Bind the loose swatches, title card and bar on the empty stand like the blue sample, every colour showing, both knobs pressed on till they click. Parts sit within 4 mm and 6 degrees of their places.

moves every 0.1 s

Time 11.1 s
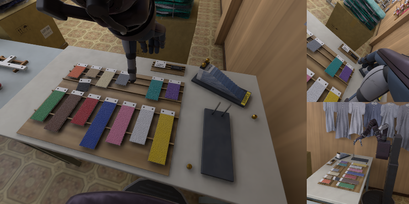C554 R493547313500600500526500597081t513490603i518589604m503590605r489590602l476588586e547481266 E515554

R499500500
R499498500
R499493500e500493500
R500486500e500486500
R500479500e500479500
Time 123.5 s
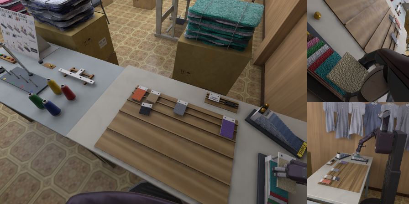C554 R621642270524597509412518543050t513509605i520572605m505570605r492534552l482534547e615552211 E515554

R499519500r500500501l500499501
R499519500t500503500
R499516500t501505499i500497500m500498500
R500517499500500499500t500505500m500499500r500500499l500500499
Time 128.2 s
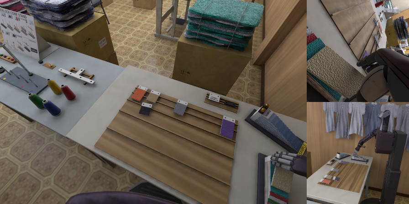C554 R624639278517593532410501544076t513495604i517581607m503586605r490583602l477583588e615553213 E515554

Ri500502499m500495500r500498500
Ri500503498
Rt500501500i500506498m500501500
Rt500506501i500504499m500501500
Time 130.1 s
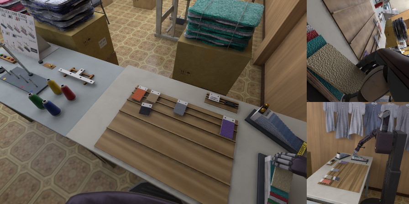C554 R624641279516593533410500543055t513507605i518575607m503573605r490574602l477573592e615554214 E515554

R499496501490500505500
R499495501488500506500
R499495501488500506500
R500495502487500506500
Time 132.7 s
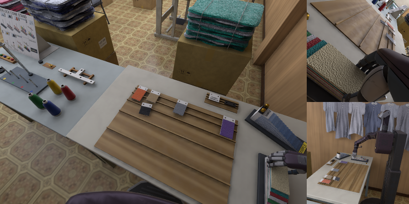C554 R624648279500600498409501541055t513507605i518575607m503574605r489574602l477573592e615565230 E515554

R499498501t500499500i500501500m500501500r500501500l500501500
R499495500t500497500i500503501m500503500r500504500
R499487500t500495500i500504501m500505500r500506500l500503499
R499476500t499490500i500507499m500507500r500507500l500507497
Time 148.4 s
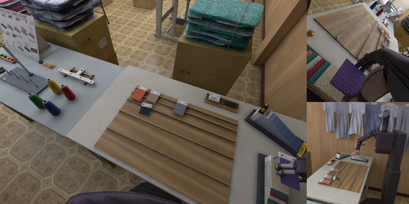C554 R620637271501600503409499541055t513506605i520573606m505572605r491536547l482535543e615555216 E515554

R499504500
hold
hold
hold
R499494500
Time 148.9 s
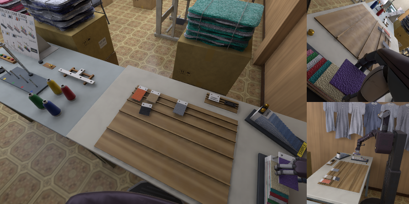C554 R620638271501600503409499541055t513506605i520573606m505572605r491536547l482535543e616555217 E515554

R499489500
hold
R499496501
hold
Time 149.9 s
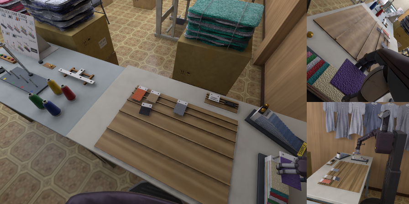C554 R620635271501600503409499541055t513506605i520573606m505572605r491536547l482535543e615554215 E515554

R499506500
R499506500
R499504500
hold
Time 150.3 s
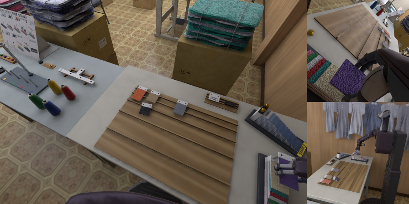C554 R620638271501600503409499541055t513506605i520573606m505572605r491536547l482535543e615555216 E515554

hold
hold
R499494500
R499490500
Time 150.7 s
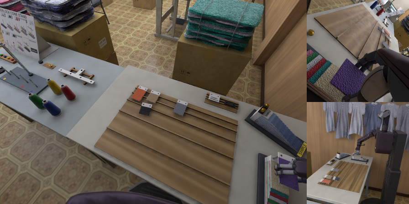C554 R620637271501600503409499541055t513506605i520573606m505572605r491536547l482535543e615555216 E515554

R499491500t499509500i501497500
hold
hold
hold
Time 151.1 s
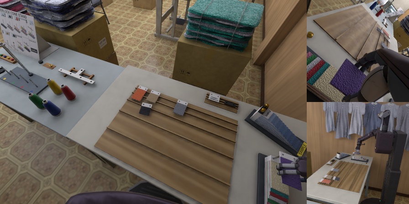C554 R620635271501600503409500541054t512506605i521572606m505572605r491536547l482535543e615554215 E515554

R499499500500501500500
R499500500500502500500
R499502500
R499505500t501509500i499497500
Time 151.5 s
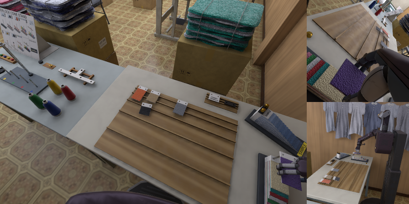C554 R620635271501600503410499543054t512506605i521572606m505572605r491536547l482535543e615554215 E515554

R499506500
R499506500
hold
hold
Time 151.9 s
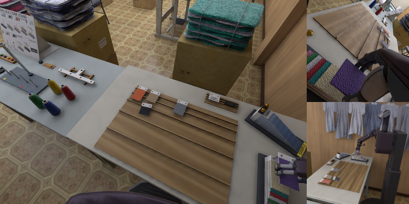C554 R620638271501600503410499543055t512505605i520572606m505572605r491536547l482535543e615555216 E515554

R499500501
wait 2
R499503500t502513499i500495500m499492499
R499507500t502515499i500494500
R499514500t501516499m499491499
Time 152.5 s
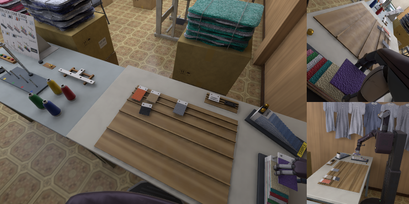C554 R620639271501600503410499543054t513506605i520572606m505572605r491536547l482535543e616556217 E515554

R499519501t501515499i499493500m500491498
R499520500
R499515500
R499509500
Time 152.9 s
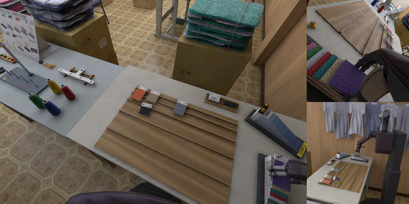C554 R620646271501600504410499543054t513506605i520572606m505571604r491536547l482535543e615559220 E515554

hold
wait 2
R499499500t500508500i500497500m500496500
Rt499500500i500499500m500499500
R499498501t500498500i500502500m500502500
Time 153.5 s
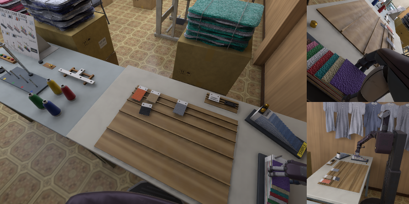C554 R620647271501600503410499543055t512505605i520572606m505572605r491536547l482535543e616560220 E515554

R498496501t500496500i500504500m500504500
R497487502t501493500i500509500m500509500r500500501l500500501
R493477506i500507500r500497503l500499503
R483468516500501500500t500496500r500499505
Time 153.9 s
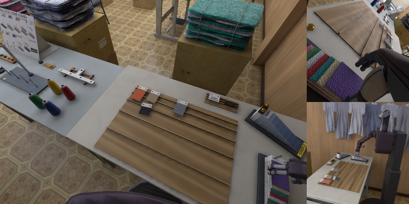C554 R619642272501600503410500543069t513498605i520580606m505580605r491535548l482535544e615557218 E515554

R472465526499502500500t500499500r500499503l501499504
R464469535r500500502l500500503
R459475539500502501500r500500502
R457482542500503501500
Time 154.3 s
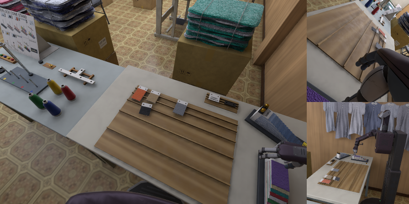C554 R606630284501600503411500545072t513497605i520581606m505581605r491534552l481534548e616555219 E515554

R456486542r500500502l500500501
R456491542499502500500r500500502
R457495542500503500500
R465501534r500500502e498509531
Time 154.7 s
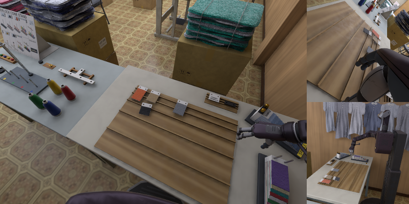C554 R589627301501600502412500548072t513497605i520581606m505581605r491534555l481534549e616560230 E515554

R474505524500502501500r500500501
R486505512
hold
hold
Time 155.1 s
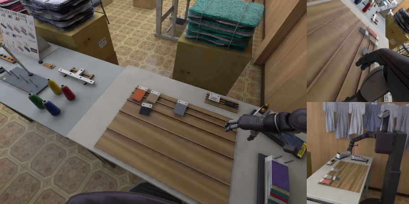C554 R583628307501600501413500550072t513497605i520581606m505581605r491534555l481534549e615561236 E515554

hold
hold
B501504504
B504515514
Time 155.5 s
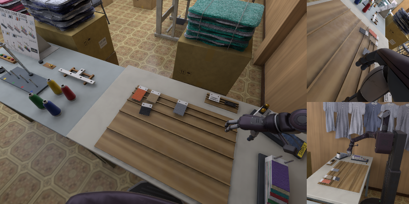C553 R583628307500600502413499550072t513497605i520581606m505581605r491534555l481534549e615561237 E515554

B508531526
B511543537
B512549542
R498500501 B512548542
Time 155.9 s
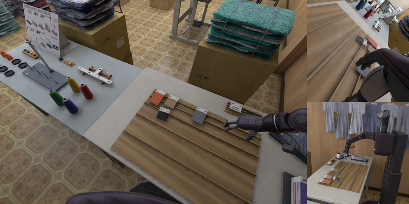C554 R582628307500600502413500549072t513497605i520581606m505581605r491534555l481534549e615561236 E515554

B510540534
B506526523
B502511509
hold
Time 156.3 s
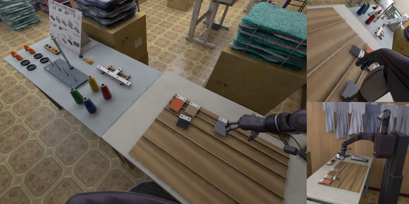C554 R584628306501600501413500550072t513497605i520581606m505581605r491534555l481534549e617561235 E515554

hold
hold
hold
hold
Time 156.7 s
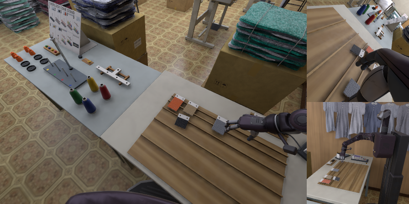C554 R583628307500600502413500550072t513497605i520581606m505581605r491534555l481534549e615561236 E515554

hold
hold
R495495504
R489492510
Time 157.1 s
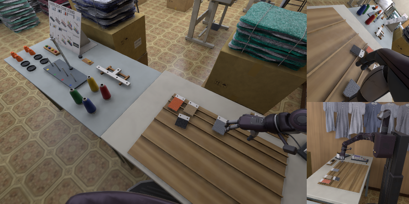C554 R582628307500600502413500550072t513497605i520581606m505581605r491534555l481534549e615561237 E515554

R477494521500501500500
R468499530500502500500
R462503537500502500500
R460505539500503500500
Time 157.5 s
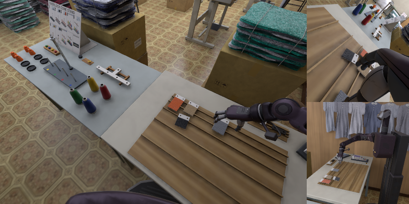C554 R572627318500600501414500551072t513497605i520581606m505581605r491534555l481534549e613564248 E515554

R459508538e482510544
R459509538500502500500e479509544
R459511539500502500500e475509544
R460513538500503500500
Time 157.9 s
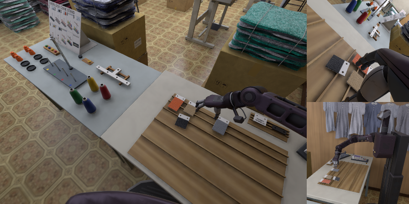C554 R556631333500600500416500554072t513497605i520581606m505581605r491534555l481534549e604568266 E515554

R460515538
R460517536500502500500
R461520536501502500500
R463524535501503500500
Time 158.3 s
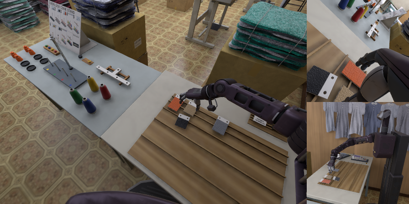C554 R540637348500600500417500556072t513497605i520581606m505581605r491534555l481534549e590574281 E515554

R467530531
R471534528500502499500
R480532518
R488527509501501500500
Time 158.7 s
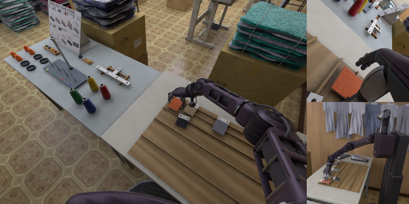C554 R529650359500600499419501558072t513497605i520581606m505581605r491534555l481534549e571583290 E515554

R496516503
hold
hold
hold
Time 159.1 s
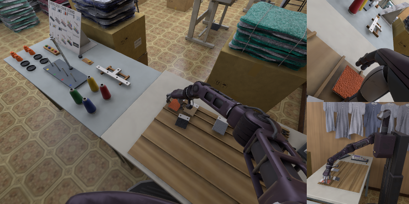C554 R528654360499600500419500559072t513497605i520581606m505581605r491534555l481534549e567585290 E515554

hold
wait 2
R499499498
hold
hold
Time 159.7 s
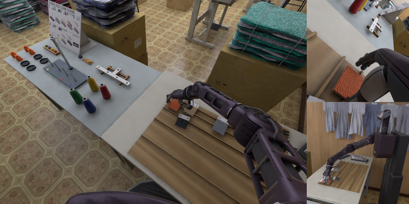C554 R528654360499600500419500559072t513497605i520581606m505581605r491534555l481534549e568585290 E515554

hold
R499505499
R499509499500500499500
R499509499
R499504500
